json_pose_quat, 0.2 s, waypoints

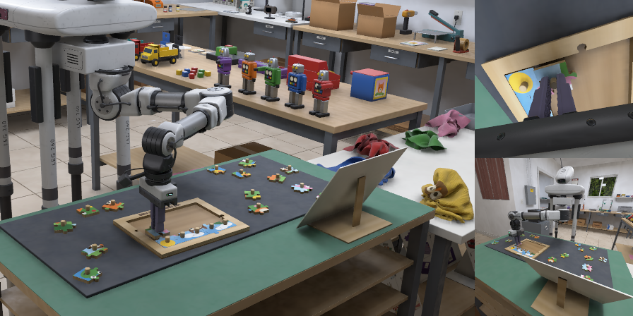R 693 -248 46, 0 0 -100, -96 26 0, 10. Base. Camera 1732 -1289 750, -57 75 -33, 78 62 5
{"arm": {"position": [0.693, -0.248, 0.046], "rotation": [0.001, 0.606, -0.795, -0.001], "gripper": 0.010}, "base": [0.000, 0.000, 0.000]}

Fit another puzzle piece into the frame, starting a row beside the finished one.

{"arm": {"position": [0.693, -0.250, 0.045], "gripper": 0.000}}
